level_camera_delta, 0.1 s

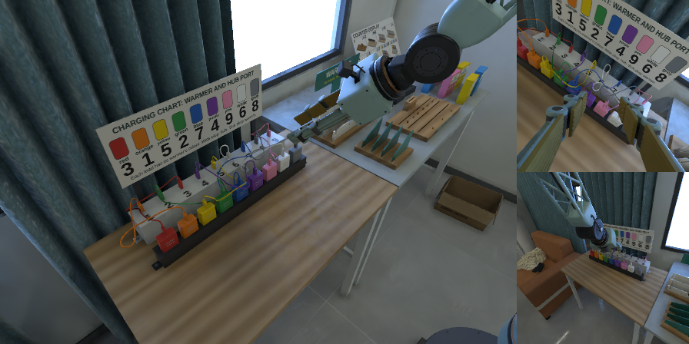R 103 436 667, -61 69 38, 34 -21 92, 60. Camera 744, -1 66 75, 100 2 0

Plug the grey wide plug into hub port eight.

R505499486493505517500
